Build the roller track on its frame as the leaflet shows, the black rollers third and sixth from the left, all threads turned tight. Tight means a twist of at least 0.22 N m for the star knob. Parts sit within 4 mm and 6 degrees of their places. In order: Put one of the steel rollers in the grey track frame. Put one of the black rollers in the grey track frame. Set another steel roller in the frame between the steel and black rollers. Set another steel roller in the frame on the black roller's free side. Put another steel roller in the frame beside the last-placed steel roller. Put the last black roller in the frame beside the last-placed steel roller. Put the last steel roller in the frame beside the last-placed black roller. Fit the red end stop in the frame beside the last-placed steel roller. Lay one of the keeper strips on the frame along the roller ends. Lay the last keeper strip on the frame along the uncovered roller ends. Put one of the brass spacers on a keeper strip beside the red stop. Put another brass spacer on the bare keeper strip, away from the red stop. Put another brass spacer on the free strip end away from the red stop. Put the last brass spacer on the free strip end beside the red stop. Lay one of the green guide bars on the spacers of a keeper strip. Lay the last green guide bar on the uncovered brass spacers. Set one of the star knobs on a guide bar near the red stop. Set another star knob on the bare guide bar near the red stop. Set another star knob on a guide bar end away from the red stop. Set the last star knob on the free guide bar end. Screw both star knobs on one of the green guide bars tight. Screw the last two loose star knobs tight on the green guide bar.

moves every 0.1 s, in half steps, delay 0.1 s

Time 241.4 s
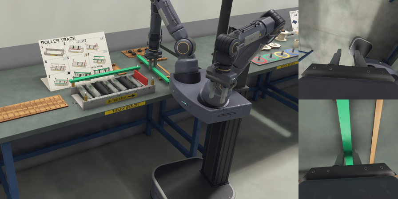C530 R520743781500600500589500545023e521612749 L577668547500600500432500574043e634603600

R470422503500494500500
R458406505500492500500
R452400505500490500500e557460456
R452404507500490500500
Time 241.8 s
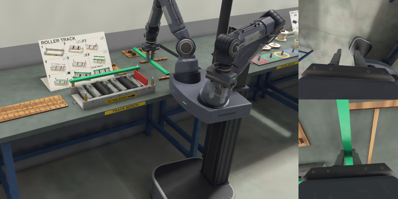C530 R512725782500600500586500550023e532602738 L577668547500600500432500574043e634603600

R450404507500490500500
R448400504500490500500
R448402500500488500500
R448404492500484500500
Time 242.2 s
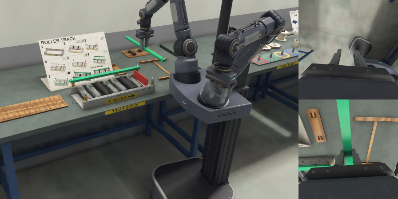C530 R501704783500600500582500557023e547598739 L577668547500600500432500574043e634603600

R447408478500480500500e567508552
R447414464500478500500
R450418445500474500500
R452432427500468502500
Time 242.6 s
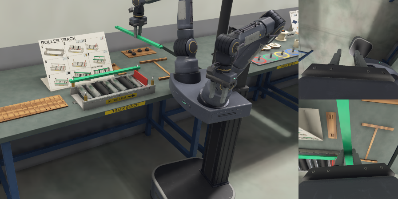C530 R490684777500600500572499569023e558600748 L577668547500600500432500574043e634603600

R460448415500466502500
R467462405498466500500
R473474397498464500500
R477484393500464500500
